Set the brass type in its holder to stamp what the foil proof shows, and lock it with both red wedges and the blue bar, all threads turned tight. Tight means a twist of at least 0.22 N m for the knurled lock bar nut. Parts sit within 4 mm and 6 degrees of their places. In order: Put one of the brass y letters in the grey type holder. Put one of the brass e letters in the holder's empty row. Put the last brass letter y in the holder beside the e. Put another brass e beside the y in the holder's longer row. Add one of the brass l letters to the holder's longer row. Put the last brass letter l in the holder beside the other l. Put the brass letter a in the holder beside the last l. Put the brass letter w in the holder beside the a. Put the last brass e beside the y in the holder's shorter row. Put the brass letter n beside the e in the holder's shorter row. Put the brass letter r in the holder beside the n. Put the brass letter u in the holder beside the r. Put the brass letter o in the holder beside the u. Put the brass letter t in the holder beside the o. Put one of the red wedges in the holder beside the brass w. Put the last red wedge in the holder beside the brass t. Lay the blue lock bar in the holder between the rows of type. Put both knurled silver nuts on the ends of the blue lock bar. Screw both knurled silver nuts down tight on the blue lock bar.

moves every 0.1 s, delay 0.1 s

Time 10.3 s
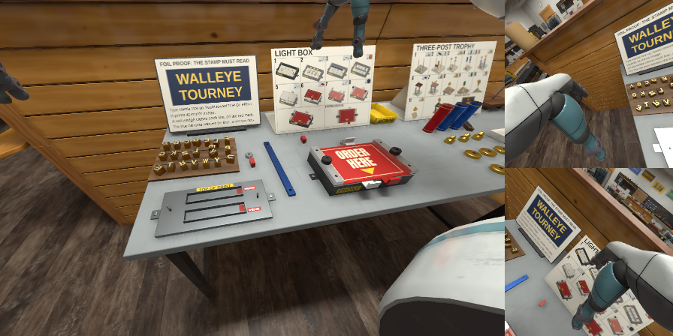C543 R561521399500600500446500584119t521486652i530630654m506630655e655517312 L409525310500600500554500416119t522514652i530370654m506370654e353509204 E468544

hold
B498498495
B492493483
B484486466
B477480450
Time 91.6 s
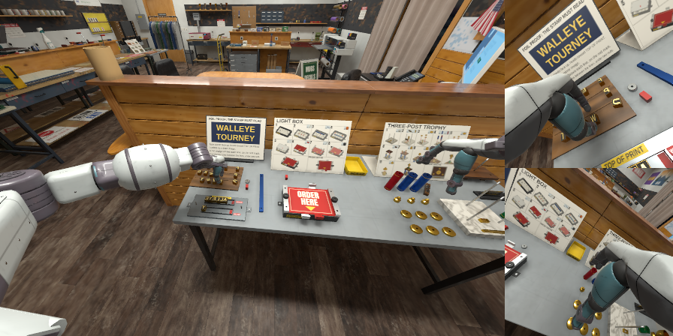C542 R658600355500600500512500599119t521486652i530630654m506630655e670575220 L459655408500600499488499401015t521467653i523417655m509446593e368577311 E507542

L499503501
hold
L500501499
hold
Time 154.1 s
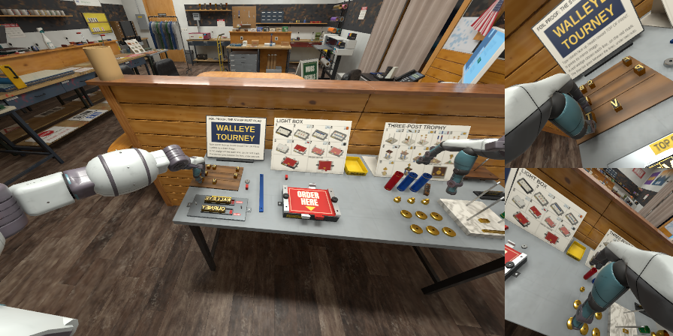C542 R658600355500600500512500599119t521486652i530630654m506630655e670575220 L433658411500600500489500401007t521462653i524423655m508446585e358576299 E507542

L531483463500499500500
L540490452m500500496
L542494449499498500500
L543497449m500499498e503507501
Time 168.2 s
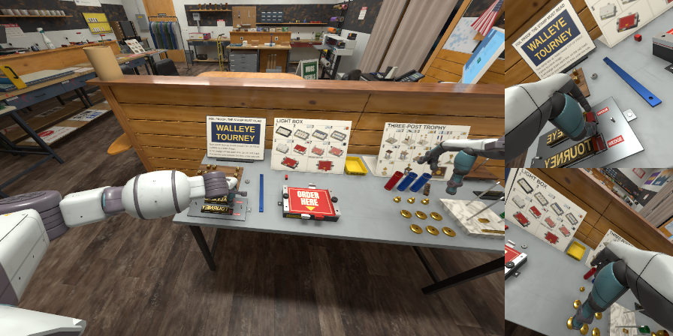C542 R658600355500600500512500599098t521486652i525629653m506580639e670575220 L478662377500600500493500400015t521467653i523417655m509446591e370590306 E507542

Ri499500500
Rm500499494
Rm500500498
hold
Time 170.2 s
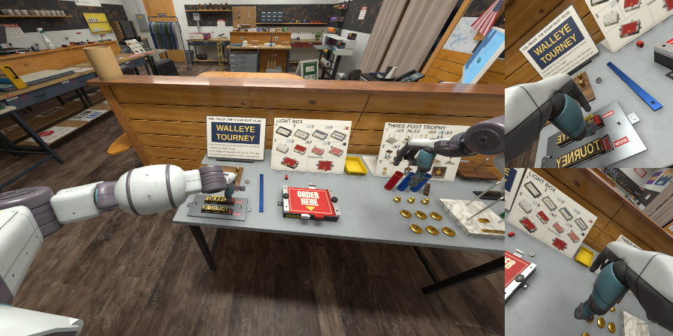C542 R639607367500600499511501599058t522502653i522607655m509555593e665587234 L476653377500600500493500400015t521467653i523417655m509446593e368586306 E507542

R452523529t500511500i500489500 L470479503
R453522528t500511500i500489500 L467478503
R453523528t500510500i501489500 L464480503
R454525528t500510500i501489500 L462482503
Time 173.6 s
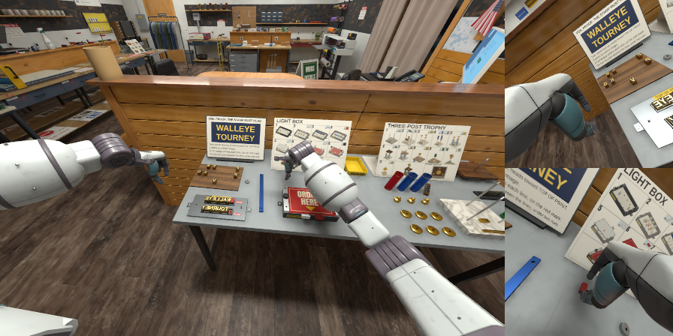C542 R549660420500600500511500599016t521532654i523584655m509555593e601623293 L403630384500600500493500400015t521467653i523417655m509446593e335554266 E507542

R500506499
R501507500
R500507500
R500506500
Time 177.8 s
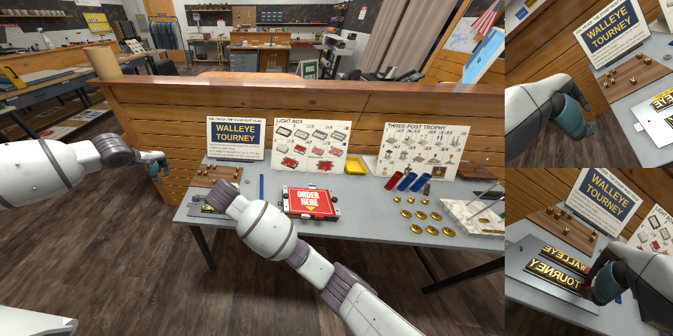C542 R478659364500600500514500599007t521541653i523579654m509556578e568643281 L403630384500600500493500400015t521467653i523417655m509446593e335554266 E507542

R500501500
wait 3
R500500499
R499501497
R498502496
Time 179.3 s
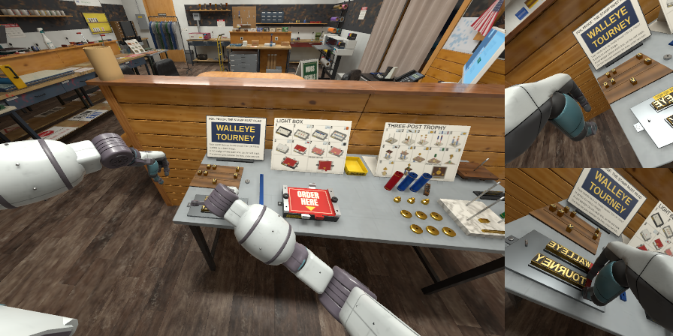C542 R477662362500600500514500599007t521540653i523579654m509556578e568645279 L403630384500600500493500400015t521467653i523417655m509446593e336554266 E507542

Rt502511497i502488497
Rt501505499i501495499
Rt500499500i500501500
hold
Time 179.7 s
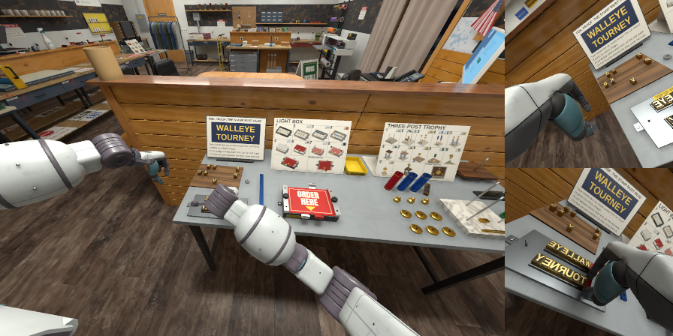C542 R476662362500600500514500599007t521540653i524579654m509556578e568645279 L403630384500600500493500400015t521467653i523417655m509446593e335554266 E507542

Rt500499500
Rt500499500i500501500
Rt500498500i499502500
Rt500498500i499503500
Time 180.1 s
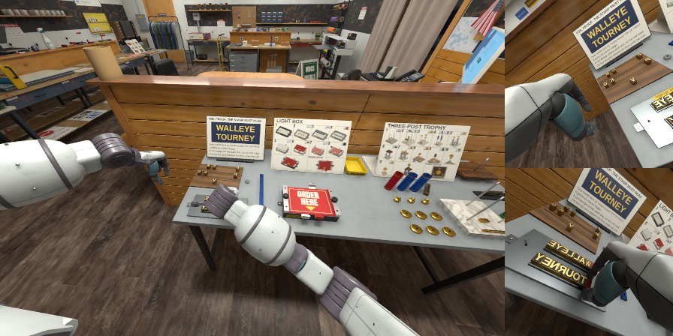C542 R477663362500600500514500599010t521538653i523581655m509556578e568645279 L403630384500600500493500400015t521467653i523417655m509446593e335554266 E507542

hold
hold
hold
Rt500498500i500499500m500499506
Rm500497509
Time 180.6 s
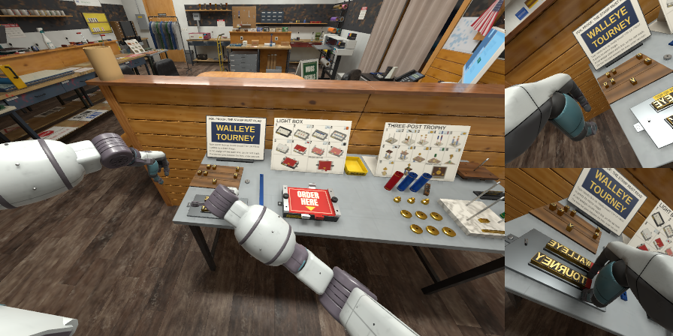C542 R477663362500600500514500599013t521536653i523584655m509556578e568645279 L403630384500600500493500400015t521467653i523417655m509446593e335554266 E507542

Rt500498500m500499510
Rm500500507
Rm500500503
Rm500500502 Lt500503501i499496501
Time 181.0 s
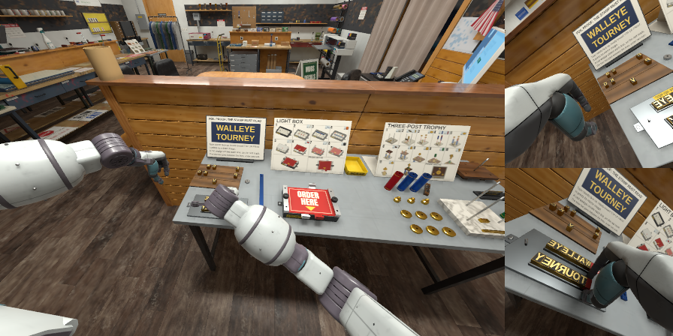C542 R477663362500600500514500599014t521534653i523583655m509554589e568645279 L403630384500600500493500400015t521467653i523417655m509446593e335554266 E507542

Lt499514503i498483502
Lt500529502i498469501
Rm500500501 Lt501535500i500466499
Lt501534497i501470496
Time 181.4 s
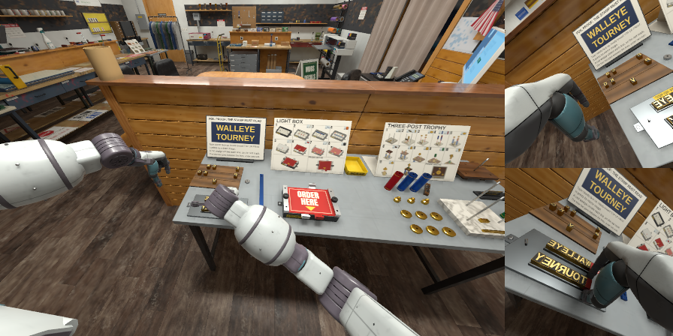C542 R477663362500600500514500599014t521534653i523583655m509554590e568645279 L403630384500600500493500400046t521486656i521393657m509446593e335554266 E507542

Li500483496
hold
Li500497499
hold
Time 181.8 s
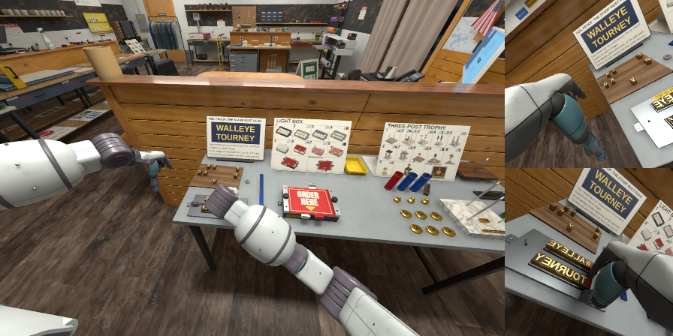C542 R477663362500600500514500599014t521534653i523583655m509554591e568645279 L403630384500600500493500400084t522513652i521371653m509446593e335554266 E507542

R500497500e502497504
R500492500
R500486500
R500484500m500500501
R500486500m500500502
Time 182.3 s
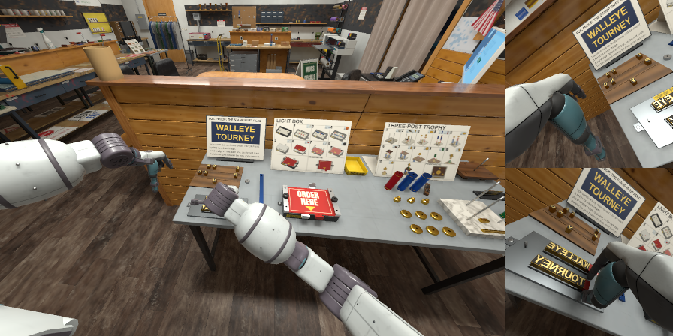C542 R477660362500600500514500599014t521534653i523583655m509554591e568644281 L403630384500600500493500400085t522513652i522370653m509446593e335554266 E507542

R500490500
hold
hold
hold
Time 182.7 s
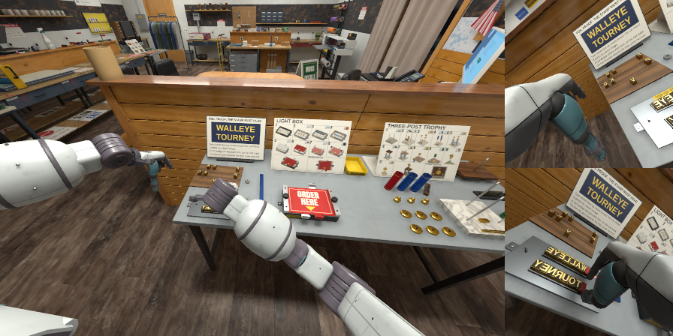C542 R477656362500600500514500599014t521534653i523583655m509554593e567643282 L403630384500600500493500400085t522513652i522370653m509446593e335554266 E507542

Rt501499500i500501500
Rt500492502i499509502
Rt500477503i498525503
Rt500463500i499534500
Rt501462497i500532497
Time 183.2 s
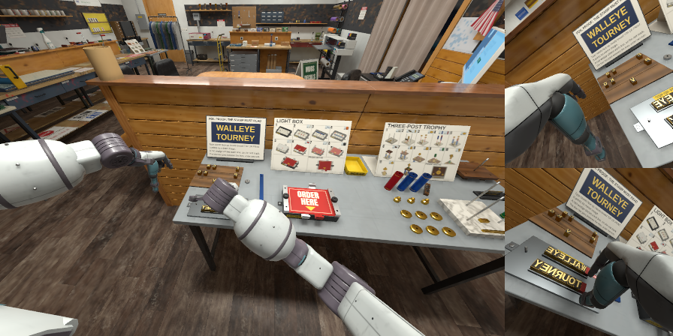C542 R477656362500600500514500599037t521520656i521600658m509554593e567643282 L403630384500600500493500400085t522513652i522370653m509446593e335554266 E507542

Rt501473496i501523495
hold
Rt500495499
hold
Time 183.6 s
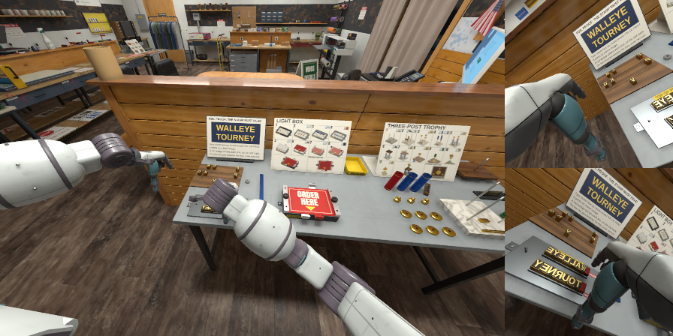C542 R477656362500600500514500599084t522487652i522628653m509554593e567643282 L403630384500600500493500400085t522513652i522370653m509446593e335554266 E507542

hold
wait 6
R501498500500498500500t500507501i500490502 L504499502500502500500t500494501i500502501
R503496501500495500500t500510501i500487502 L510498504500504500500t500490501i500505502
R505495501500494500500t499512501i499485502 L517498506500506500500t500488501i500508502
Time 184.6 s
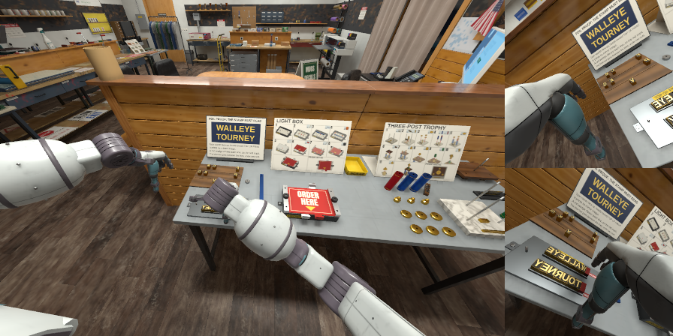C542 R477655362500600500512500599078t522490653i522624654m509554593e568643282 L404630384500600500492500400081t522510653i522372653m509446593e336554266 E507542

R506495501500494500500t499511500i499488500 L522500508500508500500t499489500i499510501
R507496501500491500500t500511500i500489500 L528502510500511500500t499489500i499510500e508506520
R509497502500487500500t500511500i500489496 L533504511500513500500t500489500i500507499
R512498502500484501500t500510499i501490491 L539505513500515500500t500490499i500507499
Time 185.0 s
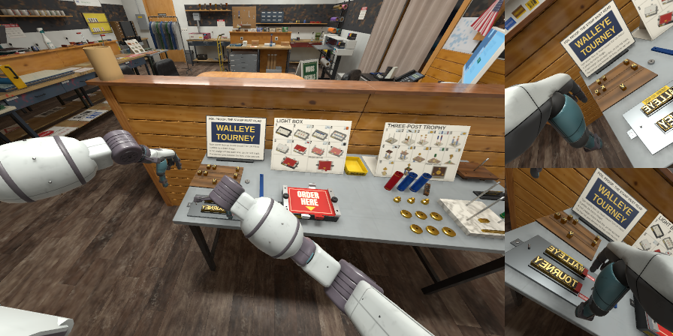C542 R479653362501600500501500600056t521504653i521607654m509554593e572642283 L414630388500600500479500402059t521496653i521385655m509446593e338556272 E507542

R513497502500483501500t501510493i502490486e531491501 L543507514500517500500t501490494i500508500
R516498502499481501500t502512485i503491484 L544508516500518499500t502489485i500510496
R517498502499478500500t502511482i502491489 L544509516500518499500t502490482i501511491
R519499502499476501500i502491495 L544510515500517499500t502494486i502510485
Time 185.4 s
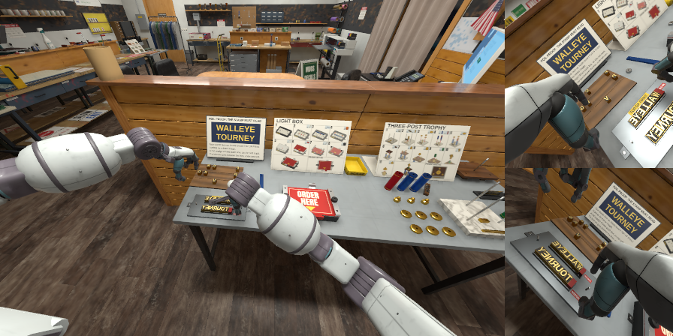C542 R485653363501600500475500597033t523519643i524593638m509554593e584638284 L431633394500600500456500410039t523481644i522397653m509446593e344562284 E507542

R519499503500475501500t501506493i501497499 L544510514501517500500t501494493i503509484
R520500503500475501500i500496500 L544510514501517500500t500494498i502509490
R520502503499475501500t500506499i500497500 L544510515500517500500i502509495e526511533
R520503503499475501500t500501500 L543511515500517500500t500499500i501503499e528510533
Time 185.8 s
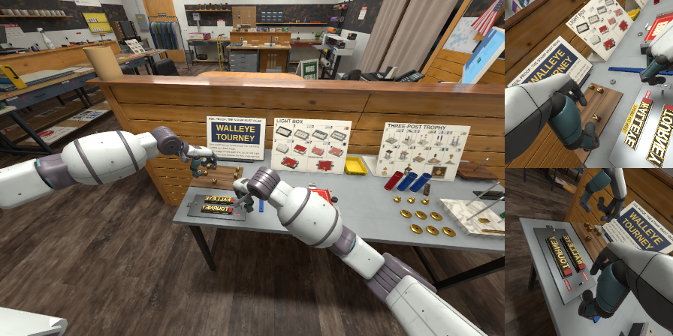C542 R492653364501600501444500583023t524527633i525586635m509554593e599632284 L449638400500600500435500424025t524473634i525410636m509446593e353568297 E507542

R519503503499475501500t500503500 L543511515500517500500t500498500i500503500
R519503503499474501500 L543512515500516499500t500501500i500503500
R519505503499474501500i500498500m500500499 L542512514500516499500t500497500i500503500
R520507503499475501500i500500501m499500500 L541513514501517500500t500499499
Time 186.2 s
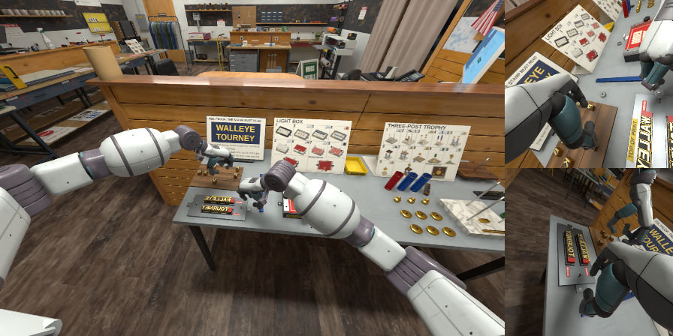C542 R500654365501600501418500557019t524530633i525584635m509554593e610624285 L467642406500600500419500441021t524472634i525415635m509446593e366573310 E507542

R519508502499475501500i500499500 L542512514501517500500t501496499i501503499m500500498
R517509502499477501500t500502500i500501500m500500501 L542513514500516500500t500499500i500501500m500499500e540511527
R515509503499480501500 L541514514500516500500i500501500e542510526
R513510502499483500500 L540514514500516500500t500499500i500499500e544511524
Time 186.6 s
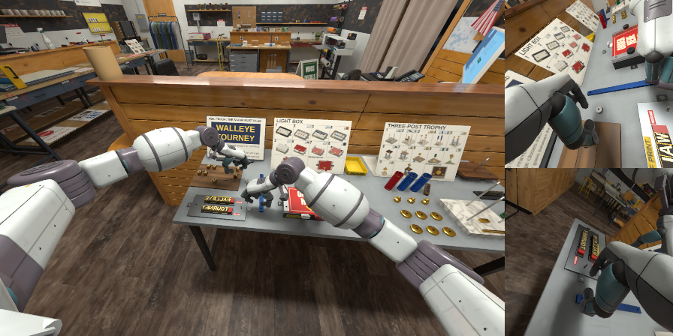C542 R507657366500600501404500527017t524531633i526584635m508554593e616618287 L484648412500600500407500462017t524469633i526417635m509446592e381579322 E507542

R511511501499486500500 L540514514500515500500t500499500i500499500e546512522
R508511501499489500500 L539515513501515500500e547512520
R507510501499491500500 L537516513501514500500e548511518
R505508501499494500500 L534517511501513500500e547509515
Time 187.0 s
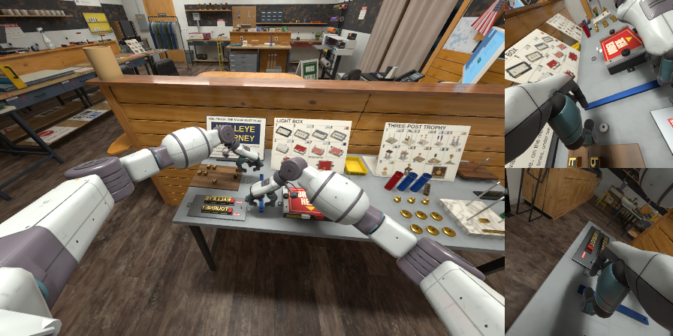C542 R511662366500600500400499508016t524532633i526584635m509554593e617616288 L500654417500600500401500484017t524468633i526416635m509445593e400584331 E507542

R503508500500497500500 L530517510500512500500e545508513
R501507500 L524516508500509500500e539506510
R500507499500499499500 L519516506500507500500
R500503501 L512511505501505500500
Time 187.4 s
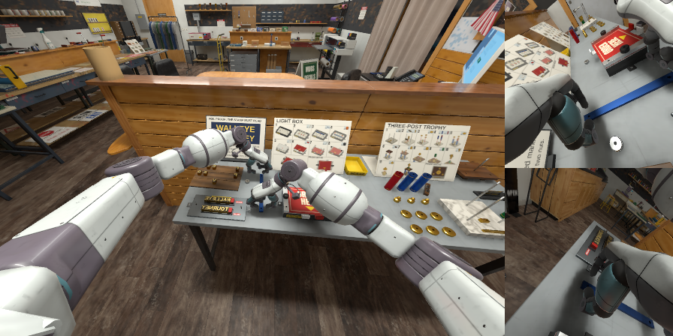C542 R512665366499600500400499504016t524532633i526584635m509554593e616617288 L511661421500600499400500499017t524468633i526416635m509445593e419587337 E507542

L506510503
R500502499 L502509501
R500501500 L501506500
R500501500 L501503500
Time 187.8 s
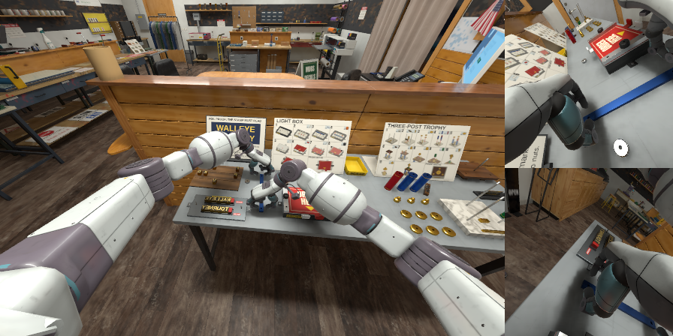C542 R512666367500600500400500503016t524532633i526584635m509554593e616617289 L514665422500600500400500502017t524468633i526416635m509445593e426589338 E507542

hold
L500502500
hold
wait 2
R500501501 L501501501500501500500
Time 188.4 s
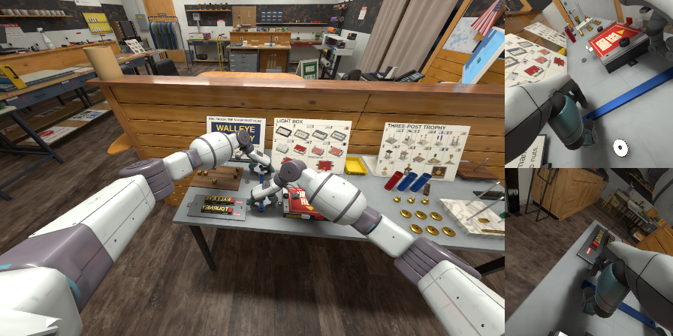C542 R512666367500600500400500503016t524532633i526584635m509554593e616617289 L514666423500600500400500502017t524468633i526416635m509445593e426590338 E507542

R500503503 L501502502
R499504504 L501503503500501500500
R499504504500501500500 L500504504
R499504504 L501505504500501500500
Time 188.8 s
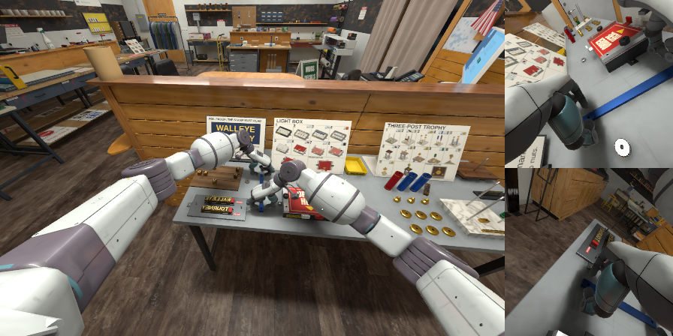C542 R512667368500600500400500503016t524532633i526584635m509554593e615617289 L514667423500600500400500504017t524468633i526416635m509445593e428590338 E507542

R499505504 L501505503
R499505503 L501505502
R499505502 L500505502
R500506501 L500505501
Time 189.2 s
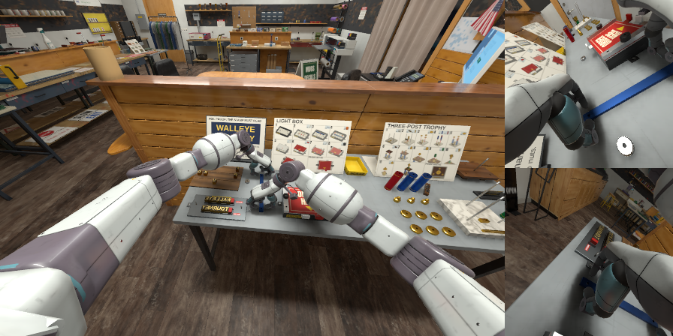C542 R512669369500600500400500504016t524532633i526584635m509554593e614618290 L515669425500600500400500504017t524468633i526416635m509445593e431591338 E507542

R500506500 L500505501
R500505500 L500504501
L500502500
hold
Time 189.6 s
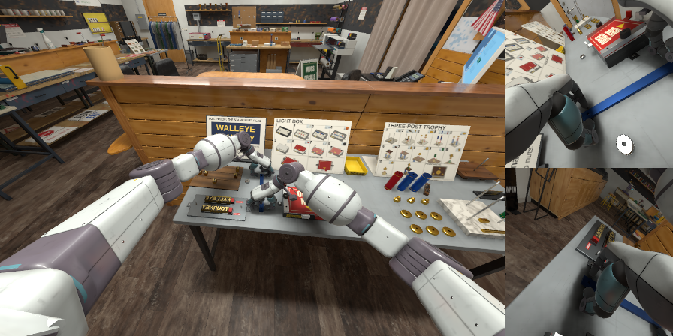C542 R512671369500600500400500504016t524532633i526584635m509554593e613619289 L515671425500600500400500504017t524468633i526416635m509445593e432591338 E507542

hold
L500501500
Rt500503500i500496500 Lt500496500i500503500
Rt500505500i501495500 Lt500495500i501505500
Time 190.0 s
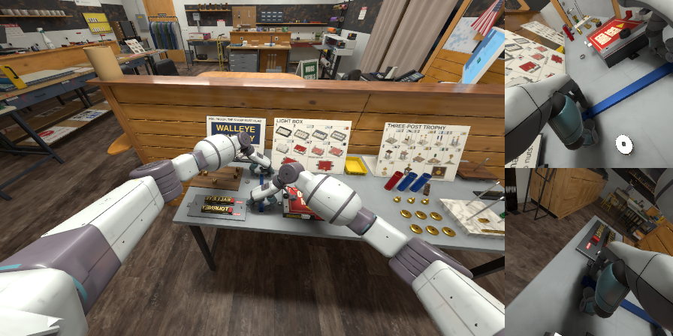C542 R512671369500600500400500504016t524532633i526584635m509554593e613619289 L515671425500600500400500504017t524468633i526416635m509445593e432592338 E507542

Ri501495500
Ri501495500 L500499500i501505500
Ri500495500 Li500504500
Rt500501500i500495500 Lt500499500i500504500
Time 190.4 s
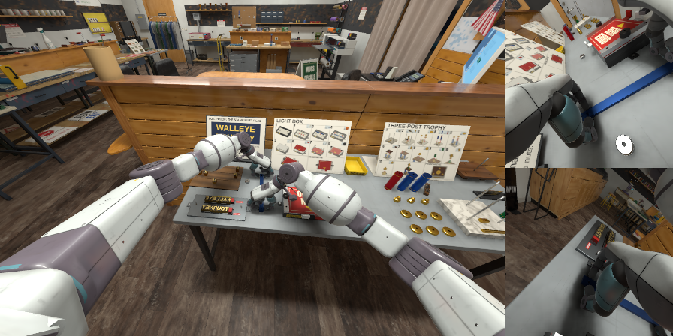C542 R512671369500600500400500504008t524537633i527577635m509554593e613619289 L515671425500600500400500504009t524463633i527422635m509445593e432592338 E507542

Rt500502500i500495500 Lt500498500i500504500
Rt500503500i501495500 Lt500497500i501505500
Rt500499500i500499500 Lt500496500i500500501
R500501500t500503499i500497498m500500498 L500501500t500499499i500501499
R501502500m500500497 Lt500497498i500503498m500501498
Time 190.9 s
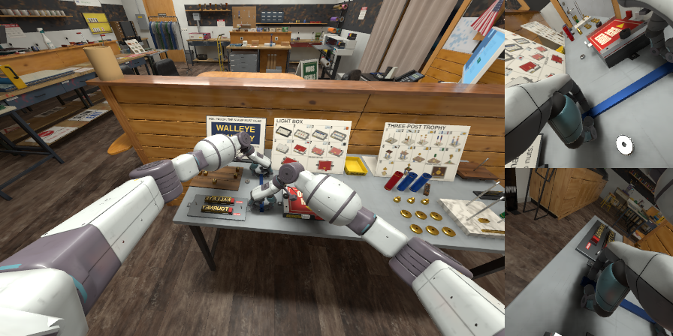C542 R512671370500600500400500504005t524538634i527573636m509554593e613619289 L515671425500600500400500504005t524461634i527426636m509445593e432591338 E507542

Rt501505498i501496498m500500496 Lt500497498i501505498m500501496
Rm500500497
Ri501495498m500500497 L500502500t500496499m500500497
Rt500505499m500500497 Lm500500497
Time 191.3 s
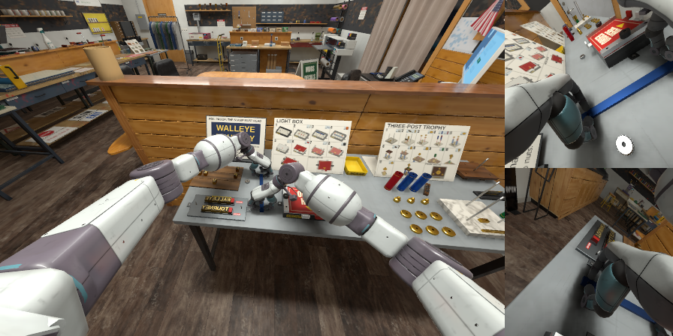C542 R512671370500600500400500504005t524538633i527573635m509554589e613619289 L515671425500600500400500504005t524461633i527426635m509446589e433592338 E507542

L500501500t500495498i500505498
Rt500506498i501493497m500500497 Lt501494498i501506498m500500497
hold
Lt501493498i501507497m500499497
Rt501508497i502492496m500501498
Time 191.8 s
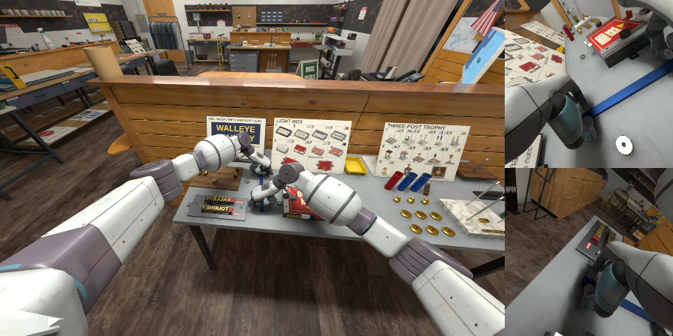C542 R512671370500600500400500504005t524539633i527573635m509554585e613619289 L515671425500600500400500504005t524461633i527426635m509446585e433592338 E507542

Lt501492497i501508496m500499498
R500500500t501509497i502491496m500501497 L500500500
R500497500 L500497500t501491497i502509496m500500498
R500492500500500501500t501510496i501490495m500500498 L500492500500501501500
R500486501t501511496i501489495m500500498 L500486501t501489496i502510495m500500497
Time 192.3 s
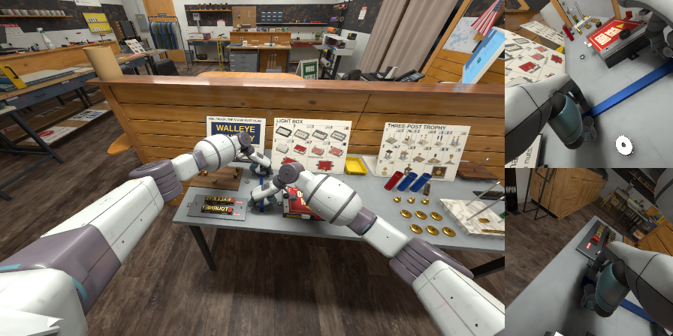C542 R512671369500600500400500504005t525539633i528573636m509555582e613619289 L515671424500600500400500504005t524461633i527426635m509445582e432591338 E507542

R500480501 L500480501501500500500
R499477500 L499478499t501488495i502511495
R499475498500498500500t501511495i502488494m500500499 L495476498500498500500
R498475496499495500500 L488475496499495500500
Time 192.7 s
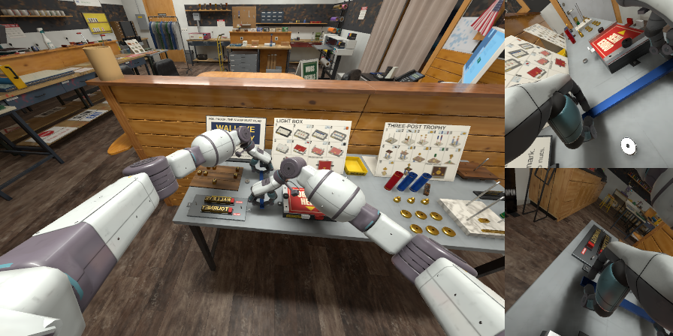C542 R512663370499600500400499504005t524539634i527573636m509555580e614617290 L515662425500600501400500504005t524461634i527426636m509445580e429589339 E507542

R496478494499489500500 L475478493499489500500e454490493
R494482492500482500500 L461482489500482499500e437491485
R492486490500478499500 L450487484500478499500e429492477
R491488491500476499500 L447490481500477499500i501511494m500499499e430492472
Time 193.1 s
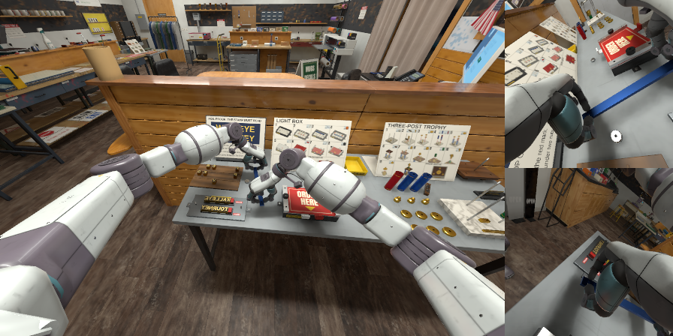C542 R510654366499600500401499486005t524539634i527573636m509555579e614613294 L503654421499600501401499485005t525461634i528426636m509445580e412585336 E507542

R491492492499476499500 L449493479499477499500e436491470
R492496494499476500500 L451497478499477499500e441491468
R492496497499476500500 L452495478500477500500
R490497498499476499500 L452497475500476500500
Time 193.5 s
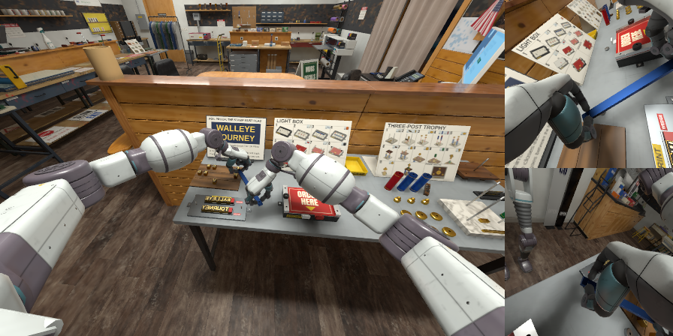C542 R507651364499600500411499454005t524539634i527573636m509555579e608609301 L483650413500600501411500454005t524461634i527426636m509444579e385581324 E507542

R488498498499476499500 L452499473499476500500
R487498500500476499500 L453499472499477499500
R486499502500476500500 L455499471499477499500
R485501503500476500500 L457501469499477500500
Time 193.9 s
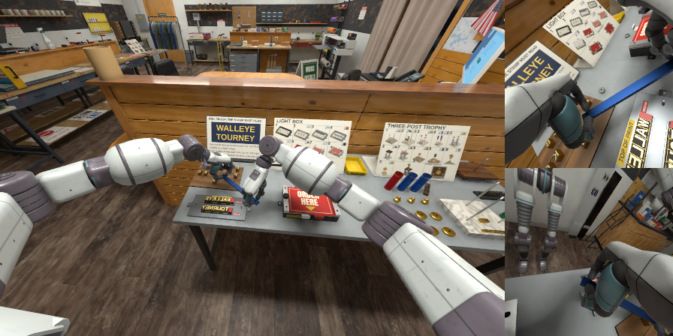C542 R503650364500600500432500427005t524539634i527573636m509555579e598606309 L463650402500600500432500427005t524461634i527427636m509444579e366577309 E507542

R484502503500477499500e469487521 L459502468500476500500
R482501505500477499500e472477524 L461503468500476500500
R481503506500476499500e472468526 L462505466499477500500
R479504506500476500500e469463526 L464505466499477500500
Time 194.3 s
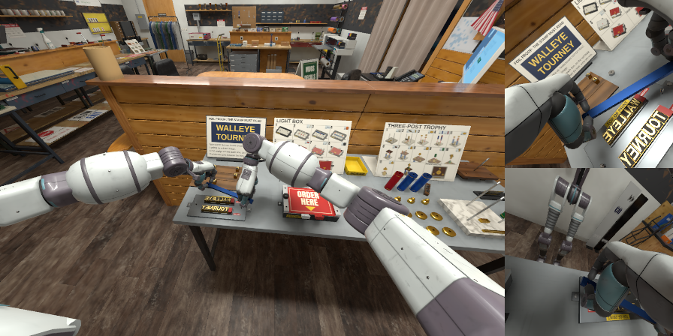C542 R496651365500600499460499408005t524539634i527573636m509555579e586600318 L446650389500600500460500408005t524461634i527427636m509444579e352574292 E507542

R479509506500478500500e467467522 L468509468500478501500
R481514506500481500500e466479515 L473515470500480501500
R487518504500487500500 L482520479499487500500
R494516503501494500500 L492518491499494500500
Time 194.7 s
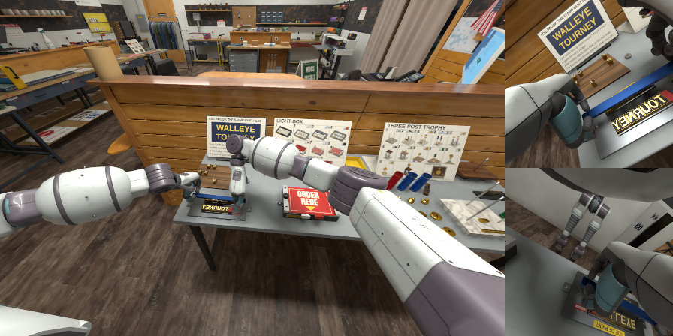C542 R488656368500600499489499401005t524539634i527573636m509555579e572588327 L434655376500600500489500401005t524461634i527426636m509444579e344571280 E507542

R499514501 L499515499
R502512500 L501512500
R501508500 L500507500
R500504500 L500504500
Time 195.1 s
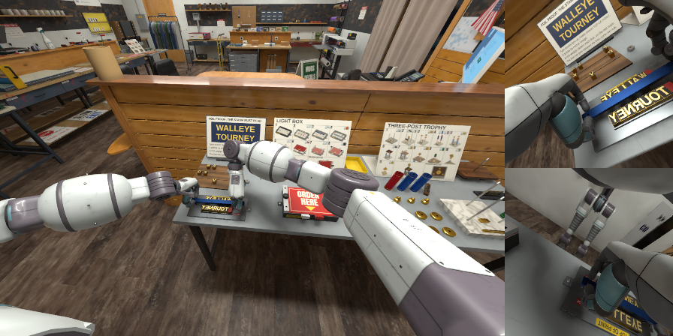C542 R487661368500600499492500400005t524539634i527573636m509555579e568589326 L433661375500600500491500400005t524461634i527427636m509444579e344573278 E507542

L499503500
R500501500
hold
hold
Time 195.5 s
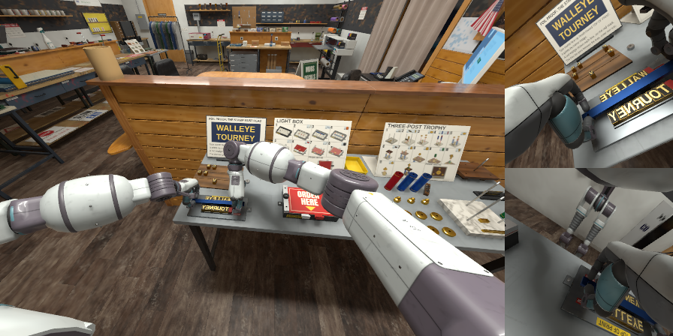C542 R487662368500600500491500400005t524539634i527573636m509555579e568590326 L433662375500600500491500400005t524461634i527427636m509444579e345574279 E507542

hold
hold
R500500499
R501502498500501500500 L500501500500501500500
R501504498 L501501500
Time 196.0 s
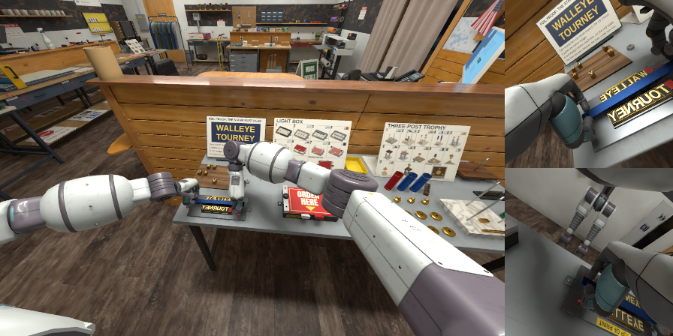C542 R487662368500600500491500400005t524539634i527573636m509555579e568590326 L433662375500600500491500400005t524461634i527427636m509444579e344574279 E507542

R501505498500501500500 L501503500500501501500
R500505499 L500505500
R500505500 L500506500
R500506500 L500506500
